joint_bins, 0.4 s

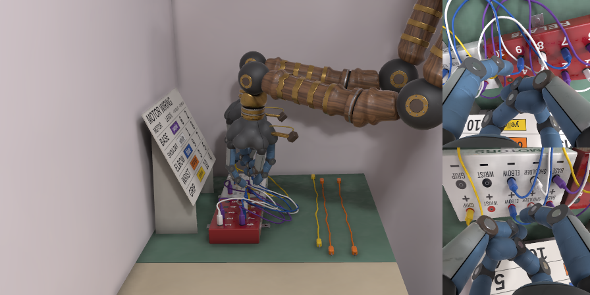R joints -11 17 19 87 6 -93 -52, 709 -225 119, 18 18 -97, 68 69 26, 0, tips 0 8 165, 20 0 179, 0 -25 113, -20 0 178. L joints -6 19 -21 84 12 -93 -32, 662 -23 117, 10 -15 -98, -49 85 -18, 0, tips 0 -17 153, 20 0 179, 0 24 112, -19 0 179. Torso joints 604. Base. Camera 522 1474 600, 14 -96 -25, -99 -12 -6

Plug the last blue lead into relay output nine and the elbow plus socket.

128 128 128 128 128 128 128 0 128 128 128 128 128 128 128 128 128 128 128 128 129 143 119 108 133 119 84 1 128 128 128 128 128 128 128 128 128 128 128 128 128 128 128 128
